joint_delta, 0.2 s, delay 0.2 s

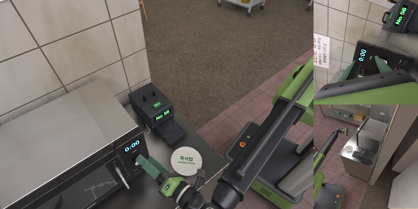R joints -88 375 -89 -89 -30, 336 890 1134, 100 -2 -2, -2 -50 -87, 66. Torso joints 638. Camera 60 1042 1749, 51 -44 -74, -72 -68 -10

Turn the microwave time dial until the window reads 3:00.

R500500501500500500 T452
